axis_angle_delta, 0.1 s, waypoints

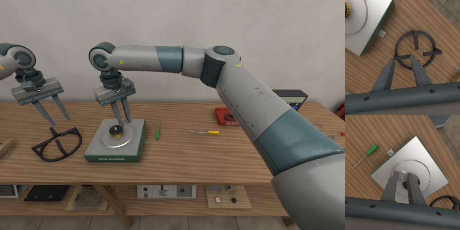R 606 63 145, -2 -1 -100, -46 89 0, 23. L 686 327 143, -1 -1 -100, -50 87 0, 42. Base. Head -15 40. Camera 139 -20 546, 74 -19 -65, -25 -97 0

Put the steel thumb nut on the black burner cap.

right position: 1.7 4.9 -2.1; rotation: 0.02 -0.05 1.00 10.2; gripper: 1.9
left position: 1.9 6.7 -3.6; rotation: 0.93 -0.36 -0.10 0.8
base: 0.0 0.0 0.1
head: 0.9 -0.1
